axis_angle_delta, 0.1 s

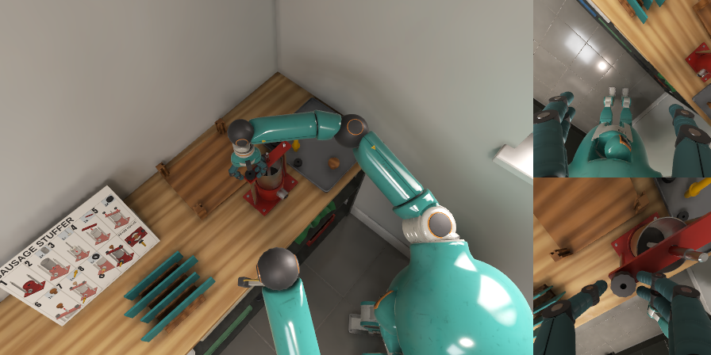R 565 -428 1052, 0 0 -100, -94 -35 0, 40, tips 0 -29 146, 12 28 146, -12 28 146. L 439 -30 1226, 0 0 -100, 0 -100 0, 126, tips 0 75 145, 12 -74 147, -12 -74 147. Base. Camera 414 115 2076, 8 -46 -88, -100 -7 -6

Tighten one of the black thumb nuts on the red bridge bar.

right position: -0.1 0.0 0.0; rotation: -0.01 -0.02 1.00 29.2; gripper: 4.0; thumb: 0.0 -0.1 0.0; index: 0.0 0.0 0.0; middle: 0.0 0.0 0.0
left position: 0.0 0.0 0.0
base: 0.0 0.0 0.0
